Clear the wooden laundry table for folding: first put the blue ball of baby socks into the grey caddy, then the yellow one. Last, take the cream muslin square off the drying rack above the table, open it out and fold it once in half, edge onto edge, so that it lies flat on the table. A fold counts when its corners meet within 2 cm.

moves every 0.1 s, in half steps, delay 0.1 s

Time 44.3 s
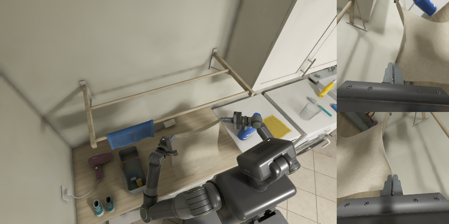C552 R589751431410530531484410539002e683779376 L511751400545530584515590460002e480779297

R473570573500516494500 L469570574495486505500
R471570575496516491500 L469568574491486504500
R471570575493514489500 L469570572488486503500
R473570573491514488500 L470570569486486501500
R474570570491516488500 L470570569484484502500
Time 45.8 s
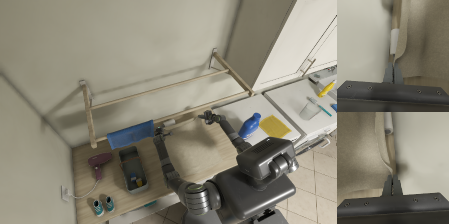C552 R568814484438557553477421557002e632781389 L490814454509557581522578442002e508781340

R498530515499506496500 L491532513497494503500
R501512504 L497512503498496500500
hold
R503494497
hold
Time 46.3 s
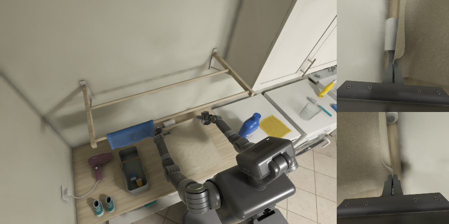C552 R566825490443561556476423559002e627776393 L487825459504561579524577440002e508776347

hold
hold
R500496498 L500496500
R498496500 L500494502
R500496500
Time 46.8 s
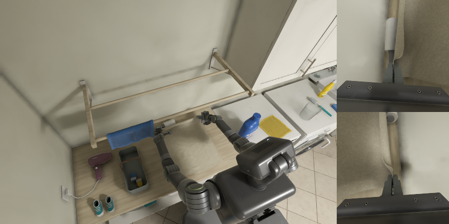C552 R566825491443561555476423560002e627776394 L487825460504561579524577440002e508776347

L501498498
hold
hold
L501496496
hold
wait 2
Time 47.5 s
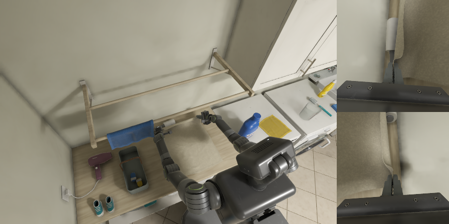C552 R566824491443561556476423560002e627776394 L487824460504561579524577440002e508775348

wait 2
R505484486 L507484486
R510470473498500500500 L512470472500502498500
R517454454496498501500 L517454454499504496500
R522440441497496503500 L520440441499504496500
R527434434495494503500 L525434434497504497500
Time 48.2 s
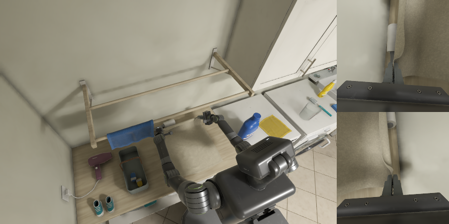C552 R569817484442561554476424561002e631781389 L489817453506561579524576439002e509781341

R527434434492494502500 L526434432497504495500
R527434434492494502500 L526434432496506493500
R527434434492496502500 L525434434496506493500
R526436432490496500500 L527434434494506491500
R528440429490494500500 L528440429492506492500
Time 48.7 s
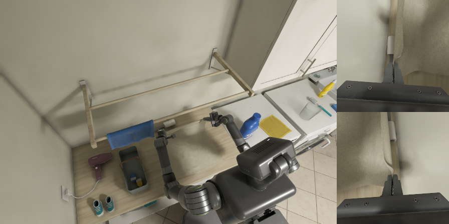C552 R576799466439563547475428564002e640788378 L496799434513563576526572436002e509788326

R530454424488494501500 L528454423492504492500
R531472420485496500500 L533472419489504490500
R531504420483496496500 L532504422485504491500
R529536425483496496500 L529534427483502492500
R525554434483498496500 L527554434483502492500
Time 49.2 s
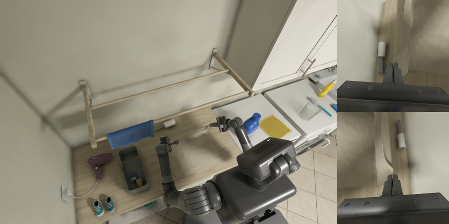C552 R584793444438570536471437572002e649791371 L504793413520570569529563428002e507791315

R524560438484500494500 L524560438485502491500
R522560441486500493500 L522560441486500493500
R522560441486500495500 L522558441486500495500
R525556442487498497500 L525556442488500495500
R523552443489498497500 L523554445490500494500
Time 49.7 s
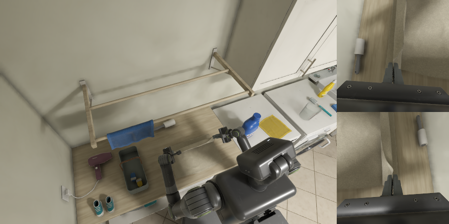C552 R591809428441577526469449580002e652796354 L510809396525577559532551420002e515796301

R522550447491500496500 L522550447491500496500
R519548452493500496500 L520546450491500498500
R515538461495500497500 L515538461493500498500
R512526472496500499500 L510526473
R507514486 L506514484
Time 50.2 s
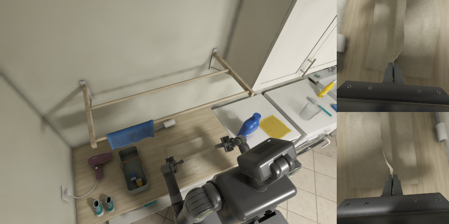C552 R596822415443580520467455583002e654798340 L515822384528580553533544417002e524797289

hold
hold
hold
hold
R506510482504498507500 L504510484507504496500
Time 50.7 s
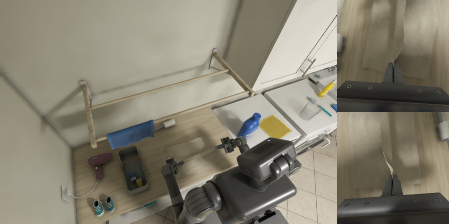C552 R596823414443580520467456584002e654798338 L516823383528580553533544417002e525797287

R512522466508494515500 L510522473515506494500
R516526457511492518500 L512526464521508493500
R518526456511492520500 L513526462521510493500
R518526456509492520500 L511526462521510493500
R516524459509490520500 L510524465523508492500
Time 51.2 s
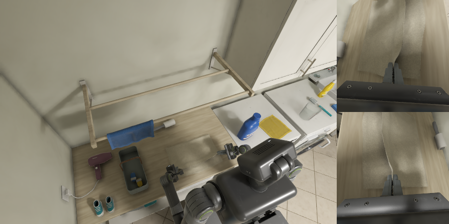C552 R599830405431569522469445577002e662796326 L519830375536569563530555422002e526796274

R514520464511490518500 L509520469521508495500
R513514470510492514500 L508514473516508496500
R508508482504496509500 L506506484508504498500
L502502493
hold
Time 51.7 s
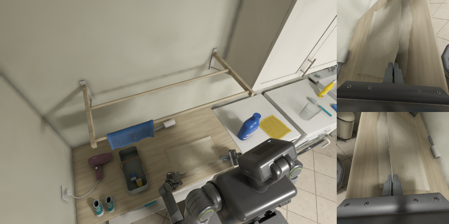C552 R602834397421558521472436572002e669793317 L520834368543558569529564429002e526793264

hold
L500498500502500500500
L501498498
R501498496
R502500493 L503500495
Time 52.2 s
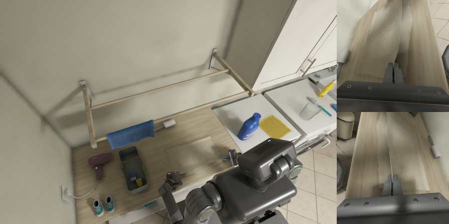C552 R602834397421558521472436572002e669793317 L520834368543558569529564429002e526793264

R502504491500500500516 L504502493500500500516
L502502493
R501500498
hold
L501500498500500500503
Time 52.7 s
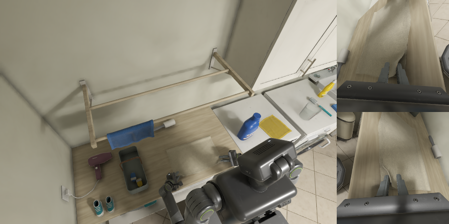C552 R602834396421558521472436572018e669793316 L521834368543558569529564429018e526793263

R509492496 L496494491
R523484492 L491484480
R532478490 L486476470
R534474487500500500503 L483472467
R534462489 L482464469
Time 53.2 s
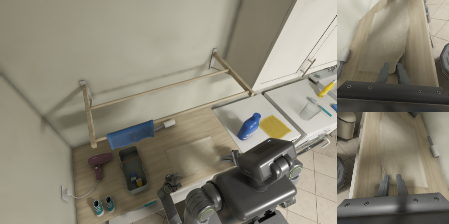C552 R608831395421558521472436572018e674791315 L518831363543558569529564429020e523791259

R533452494500500498512 L481454474498500500510
R523440500496502493500 L486440485492498502500
R510432506489506488522 L491430496484494502520
R498430517485508481500 L492428508476492502500
R492432525482510476510 L492432517470490503529
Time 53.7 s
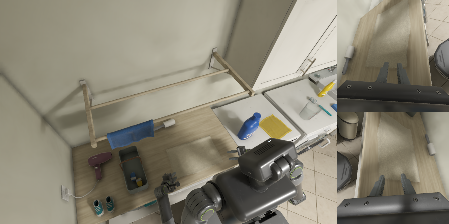C552 R613815395426565520470442576040e687785318 L514815359540565565530558424029e512785252

R489438532479510474500 L489438523467490506500
R488444536479510474500 L490444525467490506500
R489456532484508477500 L491456523472492505500
R493470520490504484500 L493472514482496502500
R498484507494502493500 L499484502490498502500
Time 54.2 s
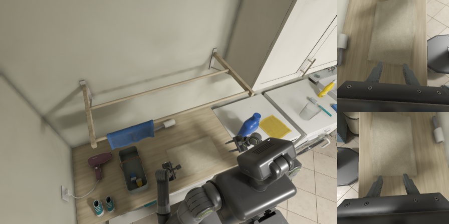C552 R610800404445582513466464587050e680790344 L511800366532582547535536413050e500788273

L501492498
hold
R501498498
hold
L500500500
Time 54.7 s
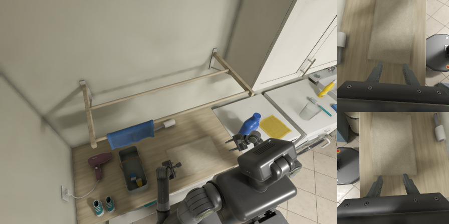C552 R610799404446584512466466587050e678790348 L511799365531584545535534413050e498789277

L500500500
R500502498 L501502498
L501502498
hold
hold
